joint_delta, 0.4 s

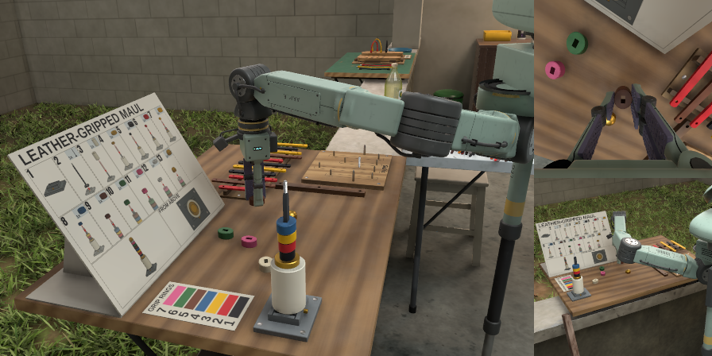R joints -49 106 86 92 74 94 -54, 762 10 53, 0 1 -100, 18 -98 0, 26. Torso joints 607. Base. Camera 735 983 492, 0 -92 -38, -100 1 -4

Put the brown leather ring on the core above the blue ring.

R431539454460459554468490 B500500500
